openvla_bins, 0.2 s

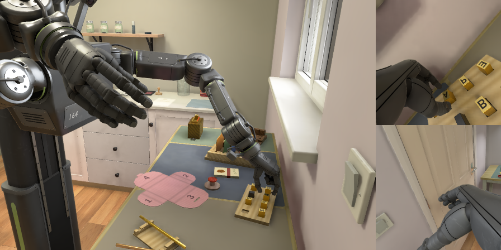R -60 -38 370, 80 51 31, 16 31 -94, 81, tips 13 -10 103, 18 89 104, 3 90 105, -11 90 102, -24 88 86. L 239 198 860, 6 95 30, -90 -7 42, 16, tips 13 -19 105, 13 -60 106, 6 -36 62, -8 -34 55, -18 -33 50. Base. Camera 513, 1 -94 -34

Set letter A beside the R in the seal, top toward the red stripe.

128 128 128 128 128 128 255 128 128 128 128 128 128 128 128 128 128 128 128 128 128 128 128 132 129 132 126 134 51 128 128 128 128 128 128 128 128 128 128 128 128 128 128 128 128 128 128
